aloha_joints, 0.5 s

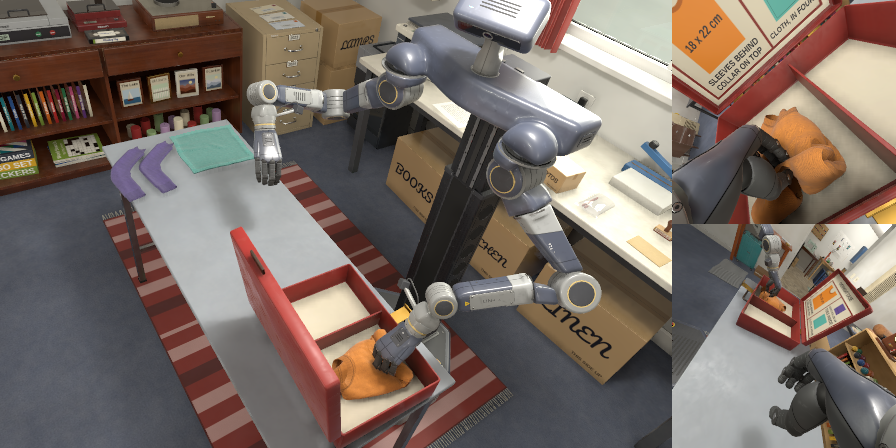R joints 79 54 -69 93 88 -94 -65, 409 -318 229, 0 0 -100, 31 95 0, 34, tips 15 23 124, 21 71 125, 4 72 125, -12 72 122, -27 74 110. L joints 93 51 -126 104 20 -45 39, 392 265 42, -7 0 -100, -100 6 7, 0, tips 15 -42 123, 21 -56 125, 4 -56 125, -12 -52 122, -28 -54 109. Torso joints 646. Base. Camera 990 654 1120, -49 -55 -68, -82 56 13
[1.622, 0.891, -2.195, 1.807, 0.356, -0.785, 0.686, 0.00, 0.015, -0.042, 0.123, 0.021, -0.056, 0.125, 0.004, -0.056, 0.125, -0.012, -0.052, 0.122, -0.028, -0.054, 0.109, 1.387, 0.950, -1.211, 1.619, 1.540, -1.639, -1.128, 0.35, 0.015, 0.023, 0.124, 0.021, 0.071, 0.125, 0.004, 0.072, 0.125, -0.012, 0.072, 0.122, -0.027, 0.074, 0.110, 0.646, 0.000, 0.000, 0.000]

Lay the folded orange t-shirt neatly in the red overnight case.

[1.624, 0.888, -2.198, 1.800, 0.354, -0.778, 0.686, 0.18, 0.015, -0.030, 0.125, 0.021, -0.063, 0.125, 0.004, -0.064, 0.125, -0.012, -0.063, 0.122, -0.028, -0.065, 0.109, 1.387, 0.950, -1.211, 1.619, 1.540, -1.639, -1.128, 0.35, 0.015, 0.023, 0.124, 0.021, 0.070, 0.125, 0.004, 0.071, 0.125, -0.012, 0.072, 0.122, -0.027, 0.073, 0.110, 0.646, 0.000, 0.000, 0.000]
